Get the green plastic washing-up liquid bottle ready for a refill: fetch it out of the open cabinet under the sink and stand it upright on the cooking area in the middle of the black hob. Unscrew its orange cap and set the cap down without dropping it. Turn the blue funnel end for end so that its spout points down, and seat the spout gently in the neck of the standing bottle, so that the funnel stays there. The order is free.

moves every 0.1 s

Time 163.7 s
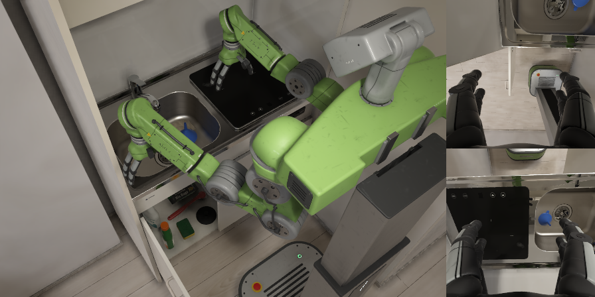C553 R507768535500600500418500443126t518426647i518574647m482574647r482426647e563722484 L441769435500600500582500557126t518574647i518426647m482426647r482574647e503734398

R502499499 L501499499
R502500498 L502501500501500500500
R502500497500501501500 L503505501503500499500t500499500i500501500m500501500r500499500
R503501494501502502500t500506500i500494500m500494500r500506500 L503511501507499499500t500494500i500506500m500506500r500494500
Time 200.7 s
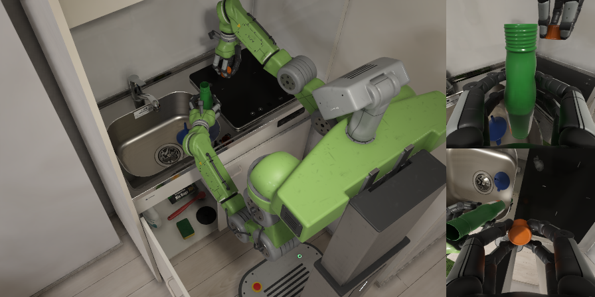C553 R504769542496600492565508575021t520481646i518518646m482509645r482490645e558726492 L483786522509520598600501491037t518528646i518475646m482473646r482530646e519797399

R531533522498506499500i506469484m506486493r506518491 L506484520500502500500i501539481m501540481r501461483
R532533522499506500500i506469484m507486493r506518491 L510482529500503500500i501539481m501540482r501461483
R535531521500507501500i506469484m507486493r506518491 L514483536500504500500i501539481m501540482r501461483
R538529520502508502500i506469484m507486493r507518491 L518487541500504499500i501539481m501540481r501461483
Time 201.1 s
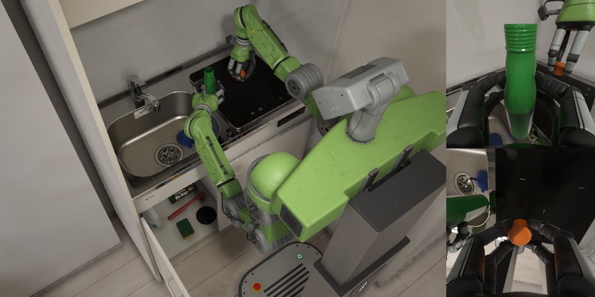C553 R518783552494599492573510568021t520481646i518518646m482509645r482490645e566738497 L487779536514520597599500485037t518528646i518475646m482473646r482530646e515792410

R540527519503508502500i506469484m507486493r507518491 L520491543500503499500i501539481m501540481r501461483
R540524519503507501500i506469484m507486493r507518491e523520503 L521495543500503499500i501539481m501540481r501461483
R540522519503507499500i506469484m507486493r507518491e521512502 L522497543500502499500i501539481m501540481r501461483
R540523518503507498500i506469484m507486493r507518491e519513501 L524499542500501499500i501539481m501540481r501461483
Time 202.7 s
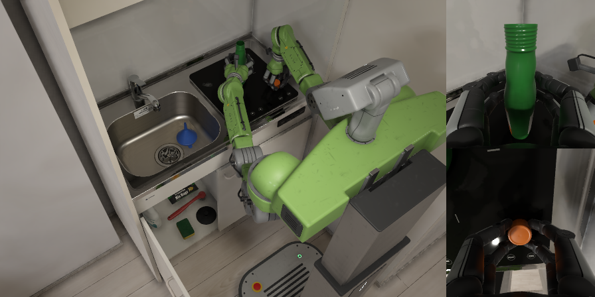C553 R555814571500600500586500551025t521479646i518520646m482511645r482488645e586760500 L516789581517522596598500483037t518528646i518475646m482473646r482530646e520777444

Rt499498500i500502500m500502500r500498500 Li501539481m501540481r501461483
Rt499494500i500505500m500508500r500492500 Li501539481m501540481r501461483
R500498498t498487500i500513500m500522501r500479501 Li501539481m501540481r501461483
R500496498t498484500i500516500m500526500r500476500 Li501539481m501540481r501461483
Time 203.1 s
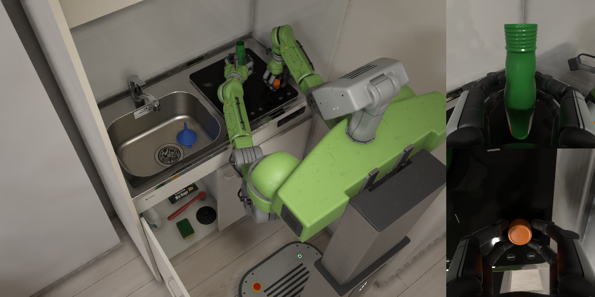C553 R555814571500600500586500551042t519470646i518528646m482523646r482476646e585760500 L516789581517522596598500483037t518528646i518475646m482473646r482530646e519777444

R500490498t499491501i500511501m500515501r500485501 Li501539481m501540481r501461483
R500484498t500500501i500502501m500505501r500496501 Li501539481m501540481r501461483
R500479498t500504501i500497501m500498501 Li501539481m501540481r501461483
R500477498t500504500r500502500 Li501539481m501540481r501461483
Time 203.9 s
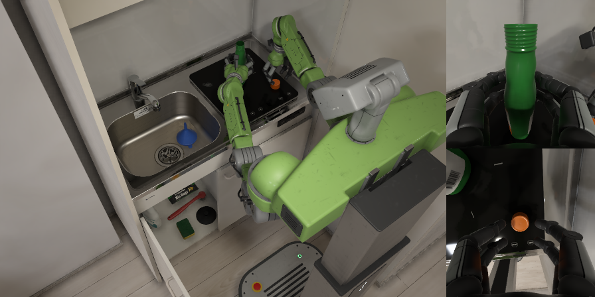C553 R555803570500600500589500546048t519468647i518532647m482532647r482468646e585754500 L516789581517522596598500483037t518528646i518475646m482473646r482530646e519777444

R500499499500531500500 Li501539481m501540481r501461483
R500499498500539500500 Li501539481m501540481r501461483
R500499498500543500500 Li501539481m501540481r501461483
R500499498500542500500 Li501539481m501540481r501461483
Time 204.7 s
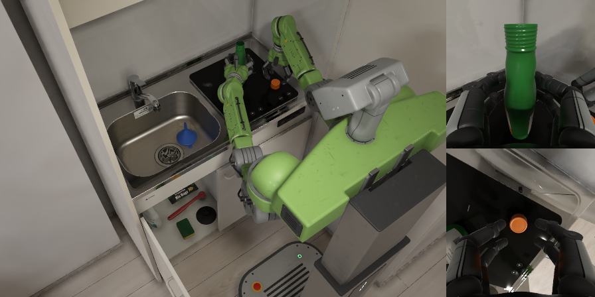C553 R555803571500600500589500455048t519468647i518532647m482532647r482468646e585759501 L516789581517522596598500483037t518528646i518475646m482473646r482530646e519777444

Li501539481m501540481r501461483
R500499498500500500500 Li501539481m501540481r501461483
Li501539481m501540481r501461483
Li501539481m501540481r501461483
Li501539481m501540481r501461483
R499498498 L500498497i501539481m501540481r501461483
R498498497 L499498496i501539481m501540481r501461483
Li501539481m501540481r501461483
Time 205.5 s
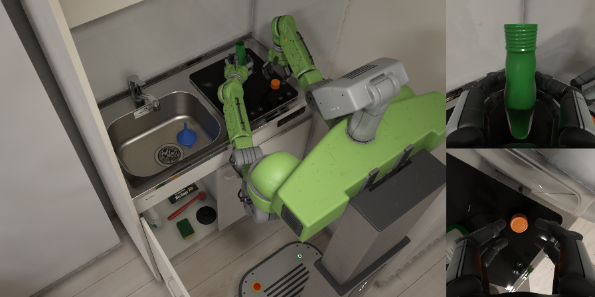C553 R555802571500600500589500455048t519468647i518532647m482532647r482468646e584759501 L516789580517522596598500483037t518528646i518475646m482473646r482530646e519777444

Li501539481m501540481r501461483
Li501539481m501540481r501461483
Li501539481m501540481r501461483
Li501539481m501540481r501461483
L500500498i501539481m501540481r501461483
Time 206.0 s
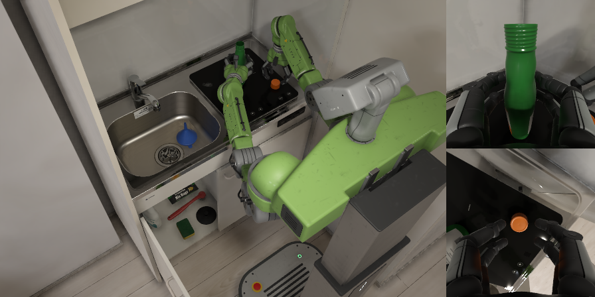C553 R555803570500600500589500455048t519468647i518532647m482532647r482468646e584759501 L516789580517522596598500483037t518528646i518475646m482473646r482530646e519777444

L500502498i501539481m501540481r501461483
L500503498i501539481m501540481r501461483
L500504498i501539481m501540481r501461483
L500504498i501539481m501540481r501461483
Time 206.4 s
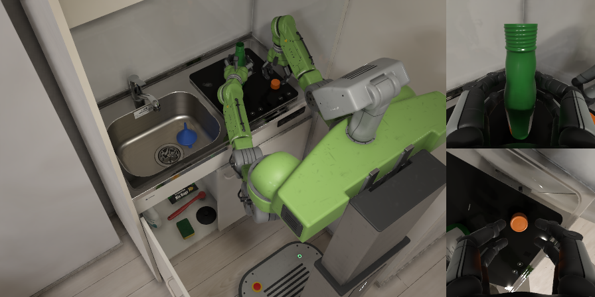C553 R555802570500600500589500455048t519468647i518532647m482532647r482468646e584759501 L516790580517522596598500483037t519528646i518475646m482473646r482530646e519777444

L500499498500500500500t500480493i501527490m501528490r501473491
Lt500495499i500507499m500507499r500493499
Lt500501500i500499500m500499500r500501500
Lt500501500i500499500m500499500r500501500
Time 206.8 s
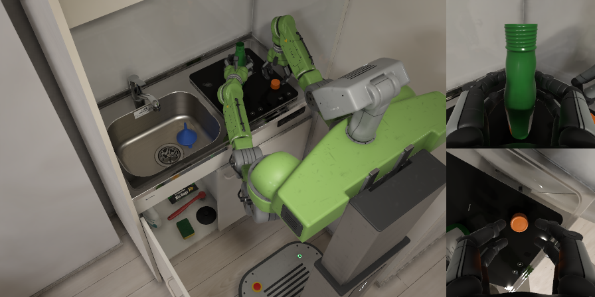C553 R554803570500600500589500455048t519468647i518532647m482532647r482468646e584759501 L516790580517522596598500483041t519530646i518473647m482471647r482532646e519777444

L500499498t500501500i500499500m500499500r500501500
Lt500502500i500498500m500499500r500502500
L500498498t500507500i500491500m500493500r500506500
L499498494t500513500i500485500m500487500r500513500
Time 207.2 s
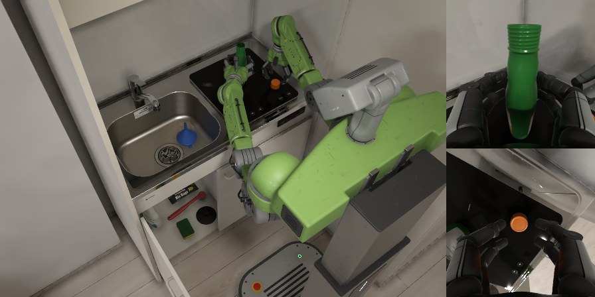C553 R555803570500600500589500455048t519468647i518532647m482532647r482468646e584759501 L516790580517522596598500483050t519535646i518468647m482467647r482536646e519777444

L498497488t500510500i500487500m500489500r500510500
L496495480t500505500r500506500
L495492473i500497500r500500501
L495493470r500498500
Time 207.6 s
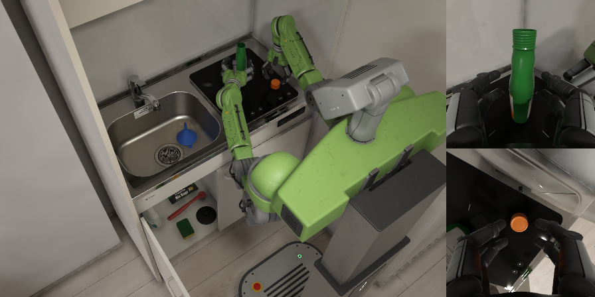C553 R555802570500600500589500455048t519468647i518532647m482532647r482468646e584759501 L514788571517522596599500483068t519542646i518458647m482458647r482544646e520782437

L495493472r500498500
L496495480
L497497488
L499498494
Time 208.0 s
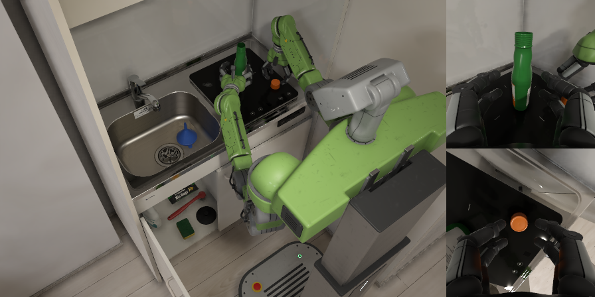C553 R555802570500600500589500455048t519468647i518532647m482532647r482468646e584759501 L513787564517522596598500483068t519542646i518458647m482458647r482542646e520786429

hold
hold
L499499498m500501500r500499500
L497500494499499500500t500494500i500506500m500506500r500494500
L492502490497498501500t500488500i500512500m500512500r500488500
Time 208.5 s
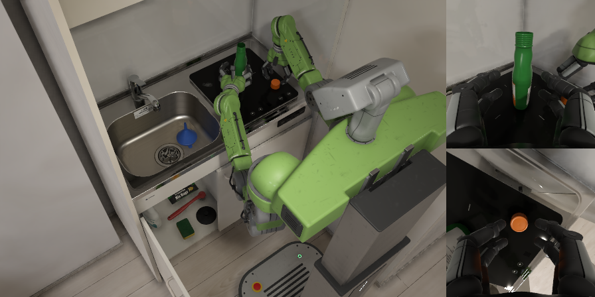C553 R555803570500600500589500455048t519468647i518532647m482532647r482468646e584759501 L512787563516523596599500483066t519541646i518459647m482459647r482541646e520786428

L484505485494496502500t500488500i500512500m500512500r500488500
L476508480491493501500t500488500i500512500m500512500r500488500
L468510478489491500500
L462513478487489500500t500492498i500512497m500511497r500489498
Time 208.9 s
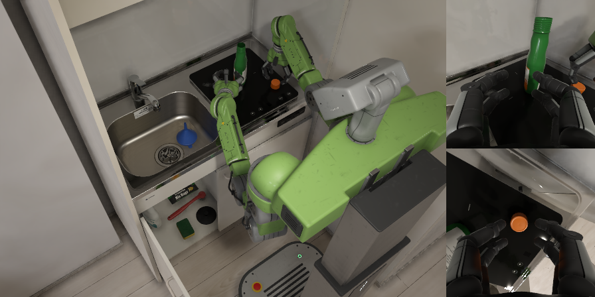C553 R555802570500600500589500455048t519468647i518532647m482532647r482468646e584759501 L504790556509532594600500491040t519527646i518471647m482472647r482529646e519786424

L458516479486488500500t500499500i500502500m500502500r500499500
L457518480486488499500t500499500i500501500m500501500r500499500
L458521479486488498500t500490497i500514496m500514496r500486496
L460522478485488498500t500499501i500501501m500501501r500499501
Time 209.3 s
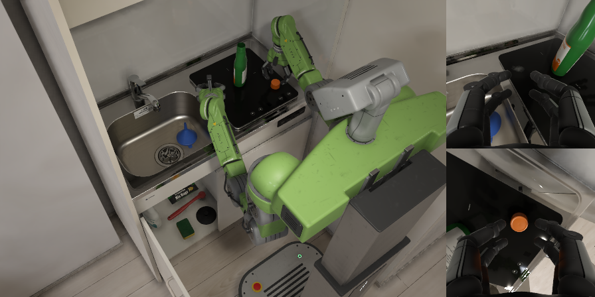C553 R554802570500600500589500455048t519468647i518532647m482532647r482468646e584759501 L483800546492553584599498510027t519522645i518479646m482479645r482522645e515784422

L463525478485489498500t500496500i500507499m500507499r500494499
L467528478486489498500t500504502i500494502m500494502r500505502
L471533478487488498500m500496501
L475536480487488498500
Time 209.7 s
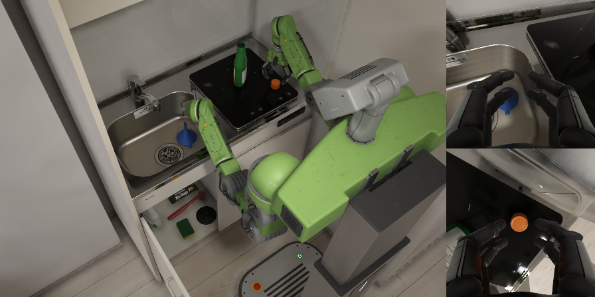C553 R554802570500600500589500455048t519468647i518532647m482532647r482468646e584759501 L468813536481570569596498528025t519521646i518480646m482480646r482520646e512782423

L481535483488489497500r500502501
L486531486491490497500
L491523490494493499500
L495513494496495500500
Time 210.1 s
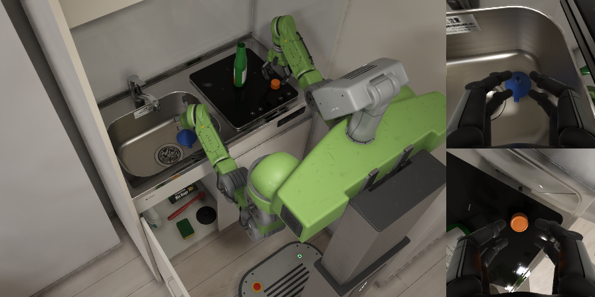C553 R554803570500600500589500455048t519468647i518532647m482532647r482468646e584759501 L461827530476580555591499541027t519522646i518478646m482479646r482522647e510781425

L498505496
hold
L500499499500500500500
hold
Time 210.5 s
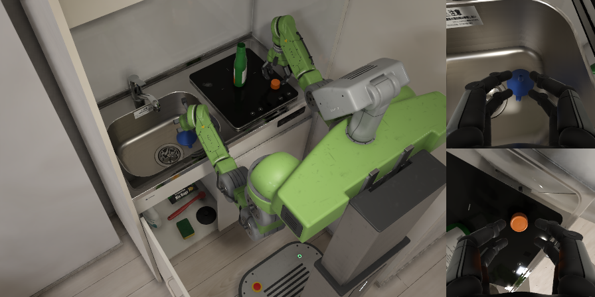C553 R554802570500600500589500455048t519468647i518532647m482532647r482468646e584759501 L461829529474581553590500543027t519522646i518478646m482479646r482522647e510781426

hold
L500502499
L500506498r500499500
L499510498t500499500i500501500m500501500
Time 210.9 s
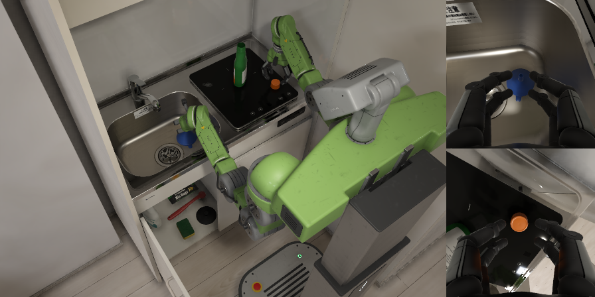C553 R554802570500600500589500455048t519468647i518532647m482532647r482468646e584759501 L460831529474581553590500543027t519522646i518478646m482479646r482522647e510782426

L499515499
L499517500500500499500
L499519500
L498516501
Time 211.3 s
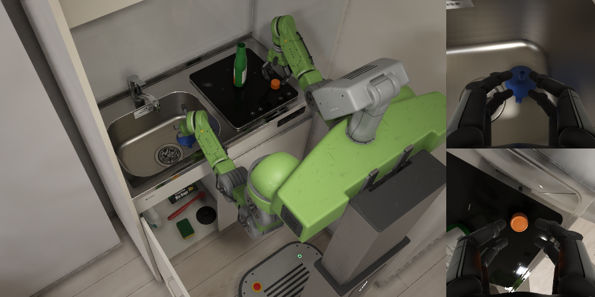C553 R554802570500600500589500455048t519468647i518532647m482532647r482468646e584759501 L460839529475581553590499543025t519521646i518479646m482479646r482521647e509783426

L499512501
L500508500
L500504500
hold
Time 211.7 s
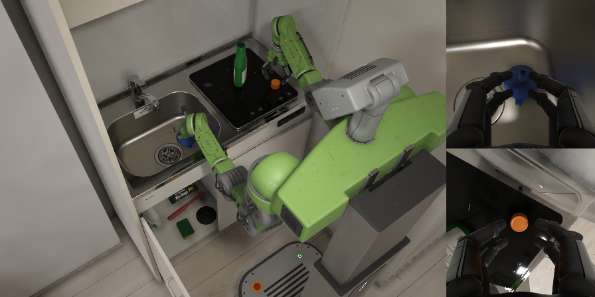C553 R554802570500600500589500455048t519468647i518532647m482532647r482468646e584759501 L459842530475581553590499543025t519521646i518479646m482479646r482521647e509783427

L500500499
Lt500498500i500502500m500502500r500497500
Lt500496500i500504500m500504500r500495500
Lt500496500m500504500r500495500
Lt500496500i500504500m500504500r500495500
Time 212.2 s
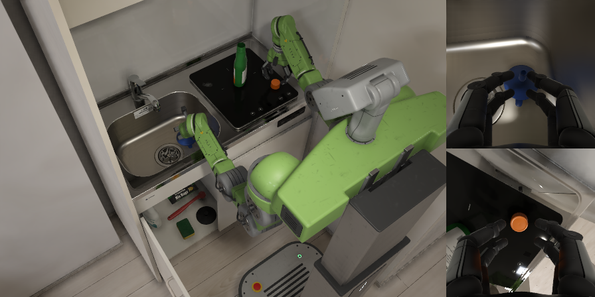C553 R554802570500600500589500455048t519468647i518532647m482532647r482468646e584759501 L459843530475581553590499543019t519517646i518482646m482482646r482517647e509784427

Lt500496500i500504500m500504500r500495500
Lt500496500i500504500m500504500r500495500
Lt500496500i500504500m500504500r500495500
Lt500495500i500504500m500504500r500495500
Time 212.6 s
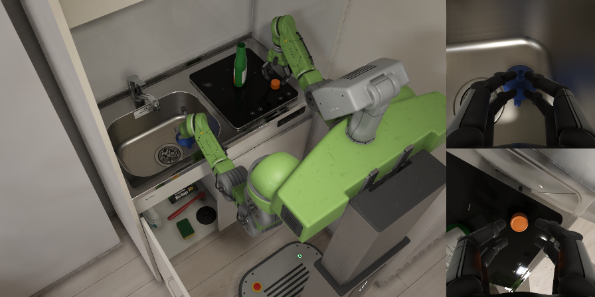C553 R554802570500600500589500455048t519468647i518532647m482532647r482468646e584759501 L459843530475581553590499543012t519513647i518486646m482487646r482512647e509784427

Lt500501500i500499500m500504500r500495500
Lt500501500m500504500r500494500
Lm500505501
Lm500505500
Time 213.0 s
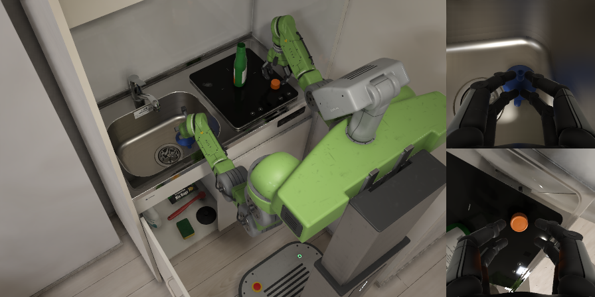C553 R554802570500600500589500455048t519468647i518532647m482532647r482468646e584759501 L459843530475581553590499543013t519514647i518485647m482491647r482506647e509784427

Lt500499500i500501500m500503500
Lt500495498i500506498m500505497r500493497
Lt500491497i500511496m500510495r500488494
Lt500490496i500513495m500512494r500485493
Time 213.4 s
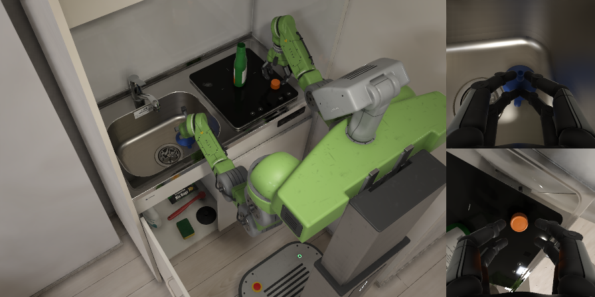C553 R554802570500600500589500455048t519468647i518532647m482532647r482468646e584759501 L459843530475581553590499543010t519512646i518486646m482493647r482505647e509784427

Lm500512494
L501497499
L501495499
L500490499
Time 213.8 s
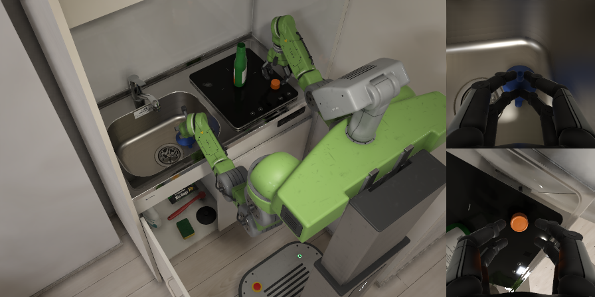C553 R554802570500600500589500455048t519468647i518532647m482532647r482468646e584759501 L460842530475581553590499543008t519511646i518487646m482493646r482504647e509783427

L500485499
L500478499
L500472499
L500471498
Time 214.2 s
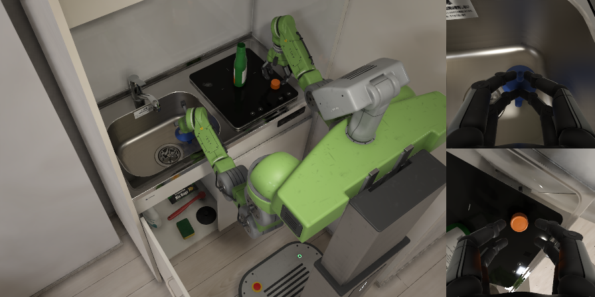C553 R554802570500600500589500455048t519468647i518532647m482532647r482468646e584759501 L459833530475581553590499543008t519511646i518487646m482493646r482504646e509781427

L500473499
L500480499
L500488499
L500494499
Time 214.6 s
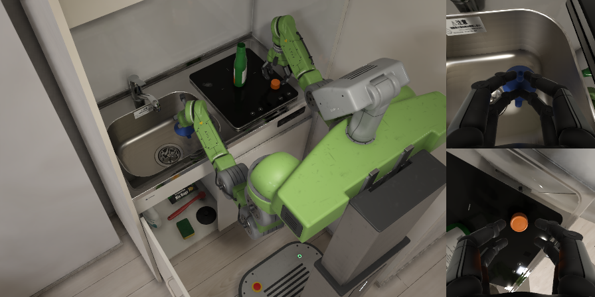C553 R554802570500600500589500455048t519468647i518532647m482532647r482468646e584759501 L459824530475581553590499543008t519511646i518487646m482493646r482504646e509779427

hold
hold
hold
hold
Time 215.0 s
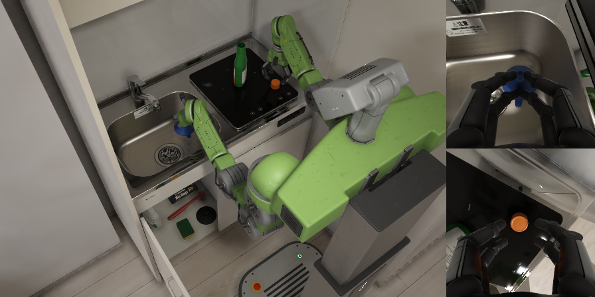C553 R554802570500600500589500455048t519468647i518532647m482532647r482468646e584759501 L459824530475581553590499543008t519511646i518487646m482493646r482504646e509779427

hold
L501500500
hold
hold
hold
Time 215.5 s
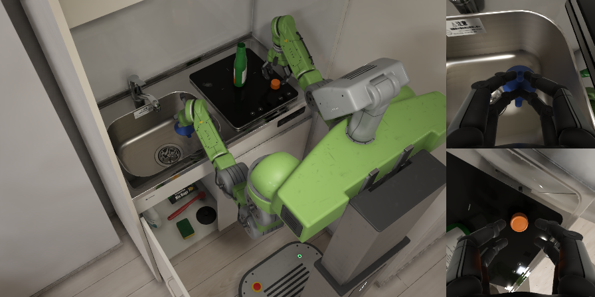C553 R554802570500600500589500455048t519468647i518532647m482532647r482468646e584759501 L460824530475581553590499543008t519511646i518487646m482493646r482504646e509779427

R500498498t500505500i500494500m500495500r500505500 L500497498500502502500
R499496497500501501500 L501494498501504503500
R497494496500502501500t500505500m500495500 L503491497502506505500
R497492496500502502500t500505500i500494500m500495500r500505500 L503487496503509508500
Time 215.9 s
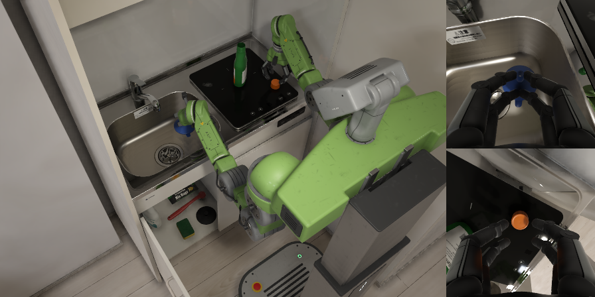C553 R553801570499600500588501453037t519473647i518527647m482527647r482472646e584758501 L460821530474579556593505536008t519511646i518487646m482493646r482504646e510780426

R496491495500502502500t500504500i500496500m500495500r500505500 L504484495504511510500
R495490494500503502500t500504499i500494499m500495499r500505499 L505481495504512511500
R495490494500504502500t500511497i500484495m500484496r500515496e498497500 L505480494504513512500e505511488
R495490495500503503500t500501500i500500499m500499500r500501500 L505479494504513512500
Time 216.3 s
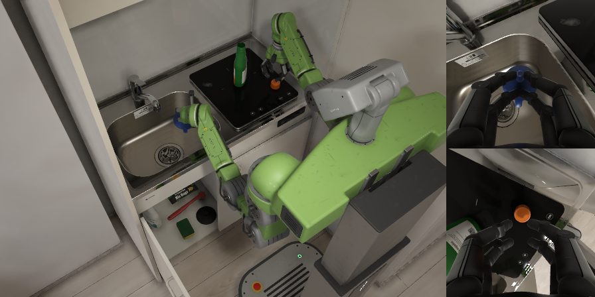C553 R551797568495600500586504449018t519482645i518516645m482517645r482482645e584757500 L462813528473570566596520519008t519511646i518487646m482493646r482504646e512784420

R495490495500503503500t500498501i500504501m500503501 L505480493504513513500
R495490494500503502500 L506478494505513513500
R495491494499503502500 L507479493504512513500
R496490494499503502500e500492500 L506478492504512513500
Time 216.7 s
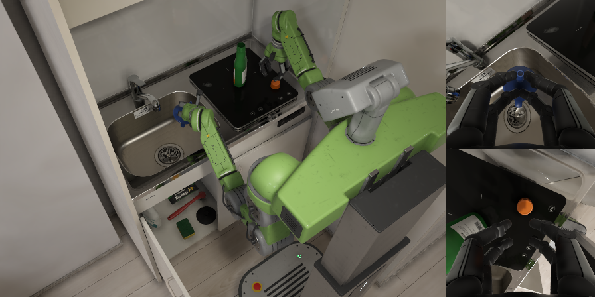C553 R549794566492600500584506446029t519478647i518523646m482523646r482478646e584756499 L465805526473562574593536504008t519511646i518487646m482493646r482504646e515787413

R496490495500503502500e500491498 L506478492504512514500e504505488
R495491494500502503500e500493497 L506479492504511514500e503507490
R495491494500502503500e500494498 L506480493504511514500
R496490495500503502500 L506478494504511514500
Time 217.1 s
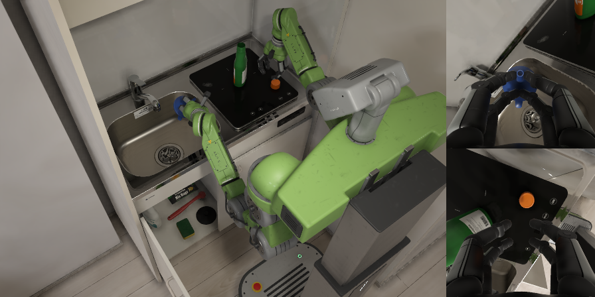C553 R546789564488599500581510442029t519478647i518523647m482523646r482478646e585753498 L468794523475550583581557490008t519511646i518487646m482493646r482504646e517789408

R496492495499503502500 L506481493504511514500
R496492495499502502500 L506482493504511514500
R496491495500502502500e499493500 L506483494504511514500
R495491495500502502500e500493499 L506483494504511514500
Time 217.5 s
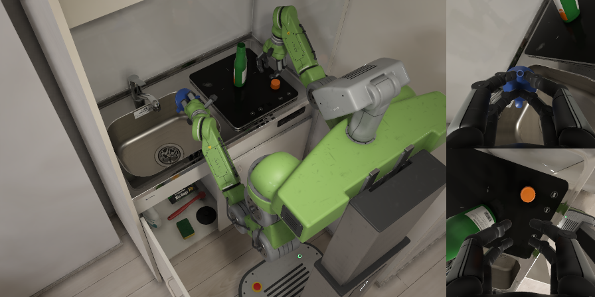C553 R544786562485599500578512439029t519478647i518523647m482523646r482478646e584751497 L470786521479541589564574481008t519511646i518487646m482493646r482504646e518791404

R495492495499502502500e499494499 L505484494504511514500
R495492495499502502500 L505487495504511514500
R495492495500502502500 L504488496505511514500
R495492495500502503500 L504489496505511514500
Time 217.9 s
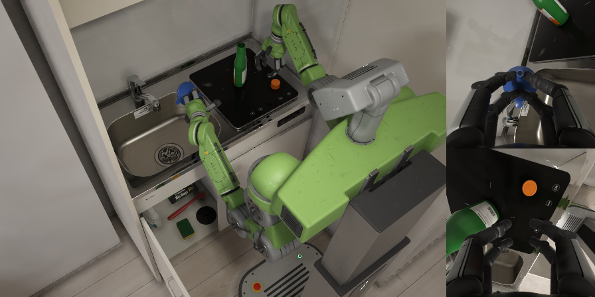C553 R542783561482598500576514437029t519478647i518523647m482523646r482478646e584749496 L473780519487531594543587477008t519511646i518487646m482493646r482504646e518793402

R495492495499503503500e500494499 L504490497505511514500
R495492495499503502500e500491498 L503492497505511514500
R495491495499502502500e499495499 L502493497506511514500e497503501
R494491494499503503500 L501494497507510514500
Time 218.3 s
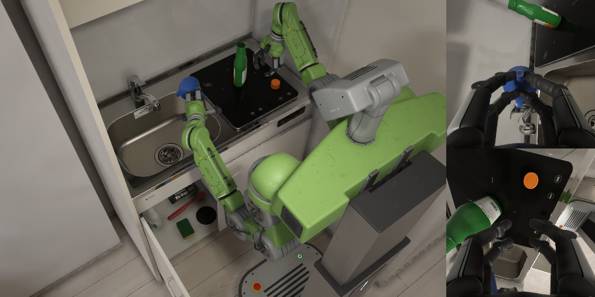C553 R539779559478598499573515433029t519478647i518523647m482523646r482478646e584747495 L474776519497522598520596479008t519511646i518487646m482493646r482504646e517795401

R494490494499503503500 L501495498507510514500
R494491494499503503500 L501497497507510514500
R493490494499504503500 L501498497508510513500
R493489493499504503500 L501498497508509513500
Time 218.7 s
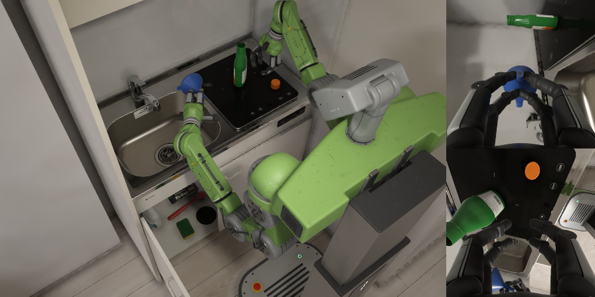C553 R536775557474597499568518429029t519478647i518523647m482523646r482478646e584747494 L475775518508511599497599489008t519511646i518487646m482493646r482504646e516797401

R493488493499504503500e499492496 L500499497509509514500
R492488492499504503500 L500499496510509514500
R492487491499505503500 L501499496510508513500
R491486491499506503500 L500499496510508513500
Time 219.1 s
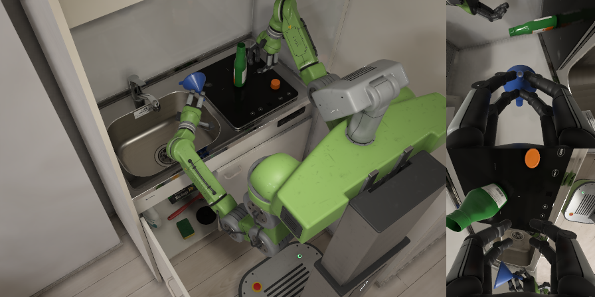C553 R532770554469595500562520424029t519478647i518523647m482523646r482478646e584745493 L475774517519500598476597505008t519511646i518487646m482493646r482504646e513799401

R491486491498505503500 L501500496510507513500
R491485490498505504500 L501500497511507513500
R492485489499506504500e499495495 L502501497512507513500e494500504
R492485489499506503500 L503500497512506513500
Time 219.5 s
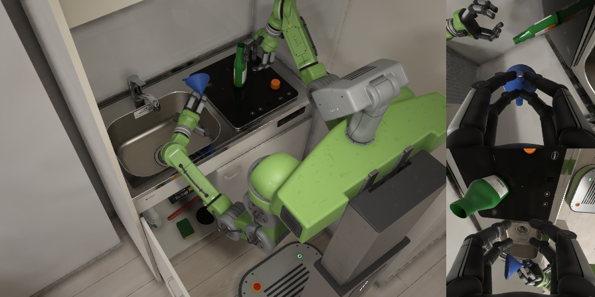C553 R528764550465594500554521419029t519478647i518523647m482523646r482478646e583743491 L476775515531488595459588524008t519511646i518487646m482493646r482504646e510800403

R491484488499506503500 L503499498512505513500
R490483488499506504500 L503500499512505513500
R490484488499506504500 L504500500512505513500
R490484488499506504500 L504499502513504513500
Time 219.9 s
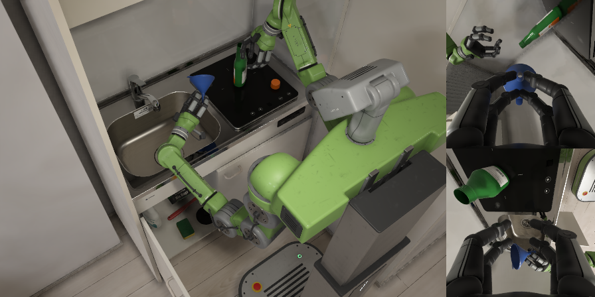C553 R523757545460592503545522414029t519478647i518523647m482523646r482478646e582743488 L477774515541479589445572542008t519511646i518487646m482493646r482504646e507800405

R490484487499506504500 L505499505513504512500
R490483487499506504500e497494493 L506498507513504512500
R490484488500506503500 L506497509513503512500
R489485488501506503500 L506495511513503512500
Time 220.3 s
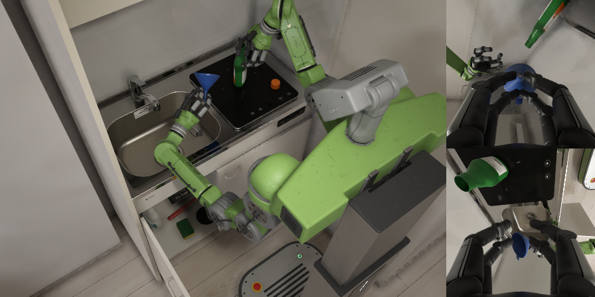C553 R518750540455589506535524410029t519478647i518523647m482523646r482478646e581741485 L480773519550470581436550558008t519511646i518487646m482493646r482504646e502798411

R488484489502506504500 L507493515514503512500
R487485489502505504500 L508491519514502512500
R487486490502505505500 L510488521514502511500
R487486490503506505500 L511485522513502511500
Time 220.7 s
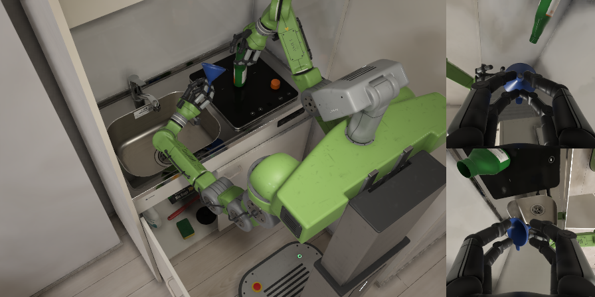C553 R512744536450586513526529408029t519478647i518523647m482523646r482478646e578743483 L483769528559463572432525569008t519511646i518487646m482493646r482504646e497792422

R488486491503505505500 L511484522512501510500
R489488492503504504500 L510484519511501508500
R492491495502503503500 L508488513508501505500
R495494496 L505492508504500503500
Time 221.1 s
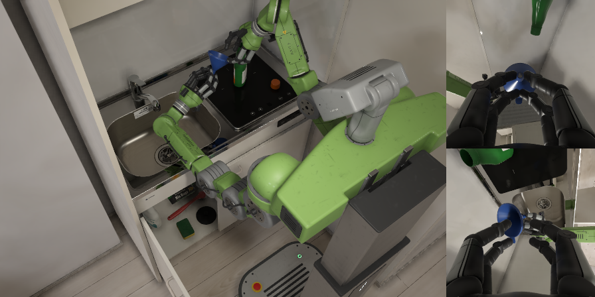C553 R507739533447583519519534408029t519478647i518523647m482523646r482478646e575744481 L487763535564459565431507572008t519511646i518487646m482493646r482504646e493783432

L503495503
hold
hold
hold
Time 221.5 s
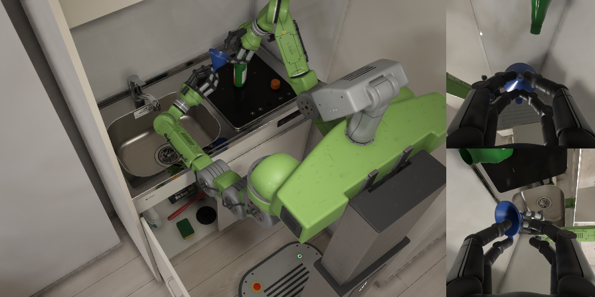C553 R507739533447583519519534408029t519478647i518523647m482523646r482478646e574744481 L487762536564459565431506572008t519511646i518487646m482493646r482504646e493783433

hold
hold
hold
R502500500
L501499499501500501500
